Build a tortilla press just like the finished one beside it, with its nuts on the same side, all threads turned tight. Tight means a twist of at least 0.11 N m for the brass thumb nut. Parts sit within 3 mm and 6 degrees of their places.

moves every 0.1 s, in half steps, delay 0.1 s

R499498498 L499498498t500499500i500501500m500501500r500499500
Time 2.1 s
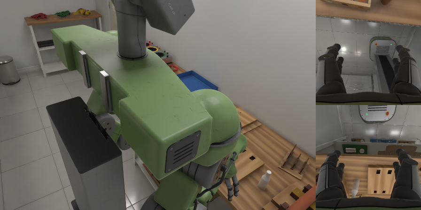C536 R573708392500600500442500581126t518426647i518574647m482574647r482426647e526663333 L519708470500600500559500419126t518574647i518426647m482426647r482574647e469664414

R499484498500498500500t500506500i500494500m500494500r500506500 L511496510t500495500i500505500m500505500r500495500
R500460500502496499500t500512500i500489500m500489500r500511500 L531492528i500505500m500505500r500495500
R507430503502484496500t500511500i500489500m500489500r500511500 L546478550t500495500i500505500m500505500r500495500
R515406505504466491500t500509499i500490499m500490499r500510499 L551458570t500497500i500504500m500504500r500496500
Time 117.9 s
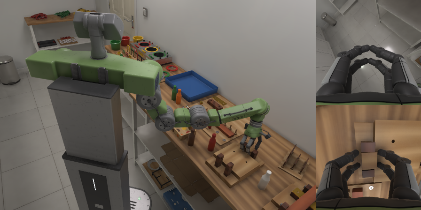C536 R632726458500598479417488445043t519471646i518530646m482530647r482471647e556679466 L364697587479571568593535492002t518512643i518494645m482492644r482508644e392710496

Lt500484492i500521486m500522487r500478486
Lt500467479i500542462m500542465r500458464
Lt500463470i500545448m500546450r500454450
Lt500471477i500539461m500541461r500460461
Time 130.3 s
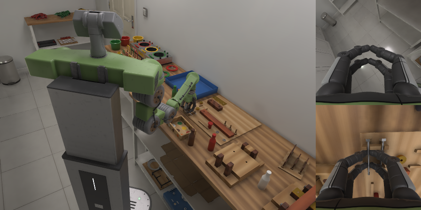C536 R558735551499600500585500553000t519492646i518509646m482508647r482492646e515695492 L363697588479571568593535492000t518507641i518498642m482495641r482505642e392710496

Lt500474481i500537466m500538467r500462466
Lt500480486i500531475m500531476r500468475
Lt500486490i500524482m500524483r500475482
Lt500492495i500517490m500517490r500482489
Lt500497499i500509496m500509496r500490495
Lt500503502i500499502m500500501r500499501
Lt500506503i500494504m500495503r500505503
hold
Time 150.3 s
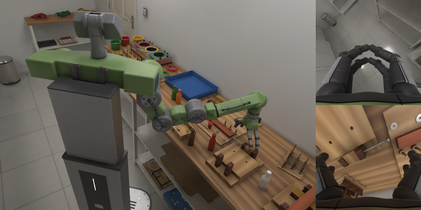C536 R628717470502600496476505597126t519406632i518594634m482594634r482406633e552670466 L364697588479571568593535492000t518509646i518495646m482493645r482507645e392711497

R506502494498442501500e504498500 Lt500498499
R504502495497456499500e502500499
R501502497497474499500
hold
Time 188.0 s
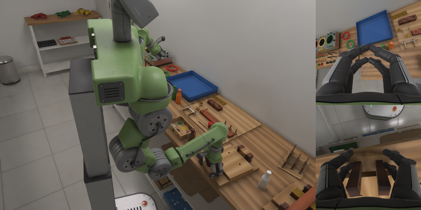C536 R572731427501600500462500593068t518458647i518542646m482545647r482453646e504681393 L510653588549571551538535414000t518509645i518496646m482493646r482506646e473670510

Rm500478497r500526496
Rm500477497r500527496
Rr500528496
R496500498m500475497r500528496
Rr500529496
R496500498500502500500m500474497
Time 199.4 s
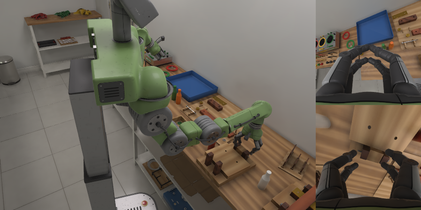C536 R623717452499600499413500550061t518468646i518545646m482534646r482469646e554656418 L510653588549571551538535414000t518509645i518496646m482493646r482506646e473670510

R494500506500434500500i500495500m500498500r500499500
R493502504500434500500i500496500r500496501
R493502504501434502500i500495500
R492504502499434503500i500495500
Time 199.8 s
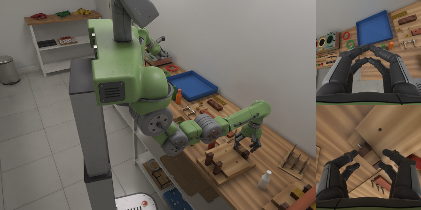C536 R622717454499600499400499503054t518468646i518538646m482533646r482468646e554655419 L510653588549571551538535414000t518509645i518496646m482493646r482506646e473670510

R492506502500436500500i500495500
R495508503501442502500t500512497i500483497m500483496r500517496
R495508503501456502500t501500500i500497500m500500501r500499500
R496508500500472500500t500498501m500503501r500497501
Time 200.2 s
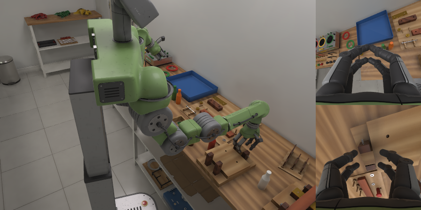C536 R621719455498600498406498465039t518473645i518528645m482525645r482475645e554654419 L510653588549571551538535414000t518509645i518496646m482493646r482506646e473670510

R496504498500486500500
hold
Rt500499500
hold
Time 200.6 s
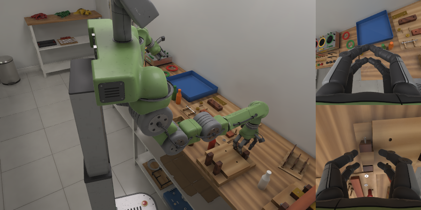C536 R620720455498600498410497456049t518468647i518532646m482532647r482468647e553654419 L510653588549571551538535414000t518509645i518496646m482493646r482506646e473670510

hold
R499506503502496496500
R499514505504492495500
R498522504
R498524501
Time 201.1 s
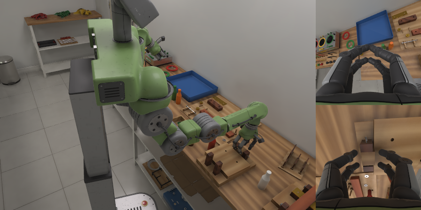C536 R621722456500600500412500453049t518468647i518532646m482532647r482468647e553656419 L510653588549571551538535414000t518509645i518496646m482493646r482506646e473670510

R499516498502500499500 Lr500497498
Lm500503498
hold
Rt500503500i500498501m500497500r500503500 Lm500503499r500497499
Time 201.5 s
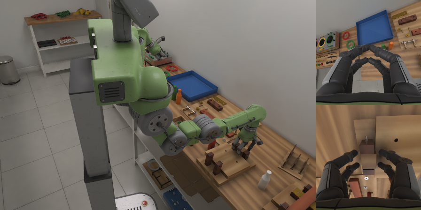C536 R621725456500600500412500453049t518468647i518532646m482532647r482468647e552657419 L510653588549571551538535414000t518509645i518496646m482493645r482506645e473670510

Rt500505500i500496501m500495500r500505500 Lm500503499
Rt500505500i500495500m500495500r500505500
Rt500505500i500494500m500495500r500506500
Rt500505500i500494500m500495500r500506500
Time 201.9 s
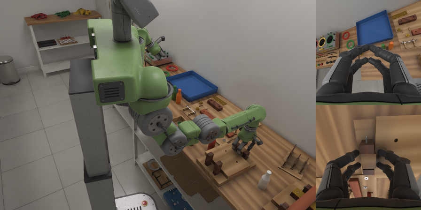C536 R621725456500600500412500453039t518473647i518528647m482527647r482473647e552657419 L510653588549571551538535414000t518509645i518496646m482493646r482507646e473670510

Rt500505500i500495500m500495500r500505500
Rt500505500i500494500m500495500r500506500
Rt500501499i500498499m500498499r500502499
Rt500519493i500472489m500473489r500527489
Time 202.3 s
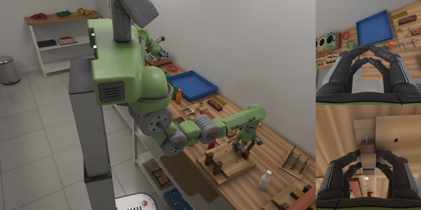C536 R621725456500600500412500453032t518477647i518524647m482525647r482477647e552657419 L510653588549571551538535414000t518509645i518496646m482493646r482507646e473670510

Rt500535481i500451470m500451470r500548469
Rt500545469i500442451m500442452r500558450
Rt500544470i500442452r500557452 Lm500504499
hold
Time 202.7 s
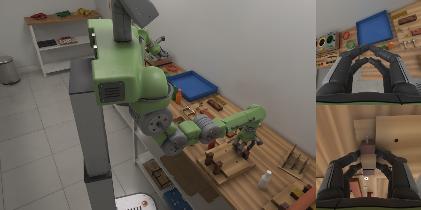C536 R621725456500600500412500453027t518479645i518523646m482523646r482479645e552657419 L510653588549571551538535414000t518509645i518496646m482493646r482507646e473670510

Rm500443454r500556454
Rt500542472
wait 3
R498496497
hold
hold
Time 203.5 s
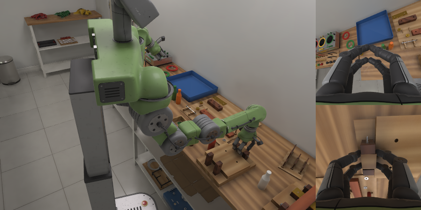C536 R621725456500600500412500453027t518479645i518523646m482523646r482479645e552657419 L510653588549571551538535414000t518509645i518496646m482494646r482507646e473670510

hold
R497496495
R491496485500504500500
R485496471500508500500e486504485 Le501502502
R484498461500514500500
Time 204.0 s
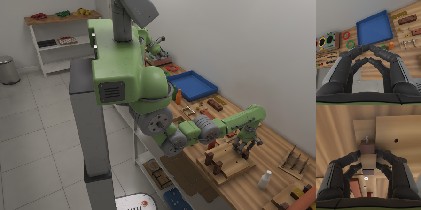C536 R620725455500600500411500454027t518479645i518523646m482523646r482479645e551658417 L510653588549571551538535414000t518509645i518496646m482494646r482507646e473670510

R484498458500516500500
R486498462500518500500
R488498468500518500500
R492498479
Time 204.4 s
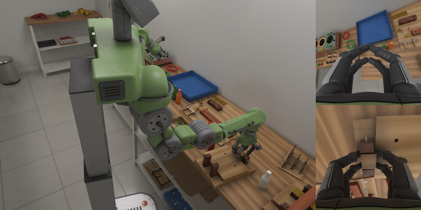C536 R617725447501600500406501465027t518479645i518523646m482523646r482479645e547661413 L510653587549571551538535414000t518509645i518496646m482494646r482507646e473670510

hold
hold
hold
hold
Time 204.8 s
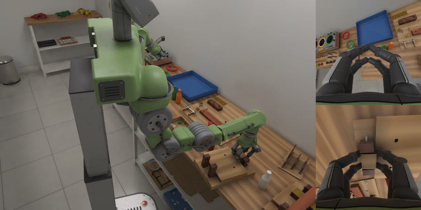C536 R617725445501600500405501468027t518479645i518523646m482523646r482479645e547661412 L510653588549571551538535414000t518509645i518496646m482494646r482507646e473670510

R495496487500508500500
R494496478500514500500
R493498472500518500500
R492498470500520500500
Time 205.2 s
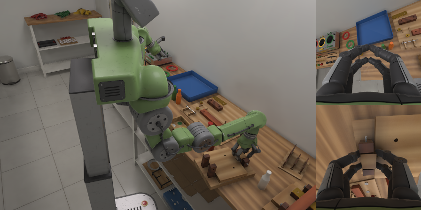C536 R617725443501600500404501474027t518479645i518522646m482523646r482479645e545662411 L511653588549571551538535414000t518509645i518496646m482494646r482507646e473670510

R492498470500520500500
R490498471500520500500
R491498473501522502500
R492498475501522502500
